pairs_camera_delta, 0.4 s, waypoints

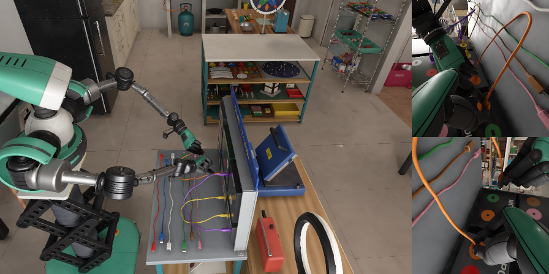R 29 175 1374, 79 51 36, 5 -63 78, 0, tips 13 37 125, 17 51 126, 6 45 62, -10 43 56, -22 41 51. L -27 75 1463, 76 48 44, -7 -62 78, 2, tips 15 -34 124, 16 -58 126, 7 -45 63, -10 -43 56, -22 -42 51. Base. Camera 1840, 2 -78 -62

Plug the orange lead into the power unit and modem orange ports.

R: position x=+10 y=+1 z=-2 rotation rx=+0.2 ry=-0.1 rz=-0.7 thumb thumb_x=+5 thumb_y=+23 thumb_z=-9 index index_x=+3 index_y=-22 index_z=-10 middle middle_x=+0 middle_y=+0 middle_z=+0 ring ring_x=+0 ring_y=-1 ring_z=+0 little little_x=+0 little_y=+0 little_z=+0 | L: position x=+1 y=+1 z=+1 rotation rx=+0.0 ry=-0.1 rz=+0.1 grip=-2 thumb thumb_x=+1 thumb_y=-10 thumb_z=-3 index index_x=+2 index_y=+10 index_z=-3 middle middle_x=+0 middle_y=+0 middle_z=+0 ring ring_x=+0 ring_y=+1 ring_z=-1 little little_x=+0 little_y=+0 little_z=+0 | base forward=+0 left=+0 turn_left=+0.0
